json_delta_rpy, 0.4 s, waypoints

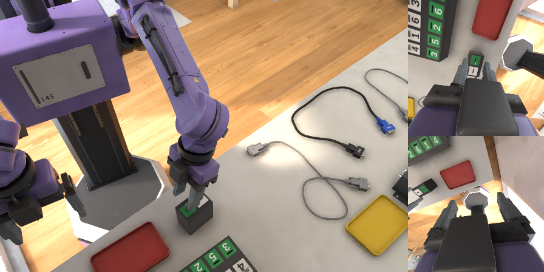R 581 -90 249, 0 0 -100, 0 -100 0, 94. L 586 151 138, 7 -25 -97, -96 -27 0, 36. Camera 916 47 749, -58 27 -77, 45 89 -3

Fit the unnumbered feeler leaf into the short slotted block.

{"right": {"position": {"x": -0.6, "y": -0.3, "z": 0.3}}, "left": {"position": {"x": 0.2, "y": -0.6, "z": -3.2}, "rotation": {"roll": 0.0, "pitch": -0.1, "yaw": -1.4}}}
